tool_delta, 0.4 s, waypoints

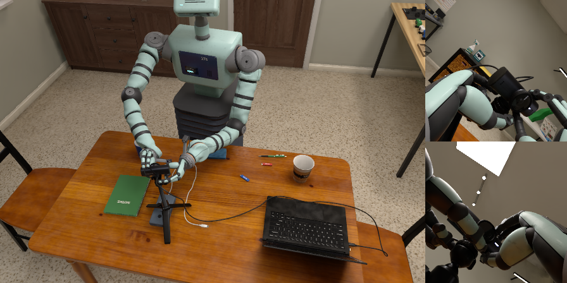R -262 832 729, 8 -1 -100, 2 -100 1, 28, tips 13 16 104, 17 57 105, 3 57 105. L -225 864 729, -94 -10 -32, -33 1 94, 28, tips 13 -11 104, 13 -68 106, 5 -37 62. Base. Camera 1151, -3 69 72, 100 4 0

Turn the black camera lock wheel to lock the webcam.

R500499500500501500486t503533488i499480493m500488495 L498503501519500502501t500500500i500499500m500500500 B499500500
